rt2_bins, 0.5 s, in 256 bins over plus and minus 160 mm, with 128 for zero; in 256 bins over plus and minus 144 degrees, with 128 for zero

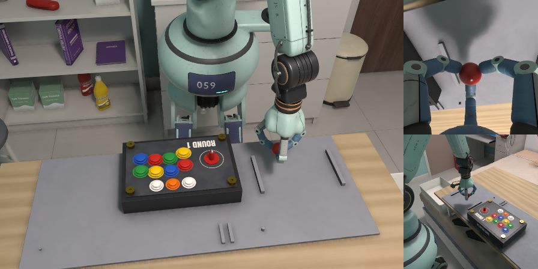R 381 146 849, 1 0 -100, 61 80 1, 29, tips 0 -23 132, 19 11 132, -19 11 132. Base. Camera 1059 -87 1583, -71 4 -70, 5 100 1

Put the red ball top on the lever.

0 132 65 152 128 128 177 230 128 128 128 128 128 128 128 128 128 128 128 128
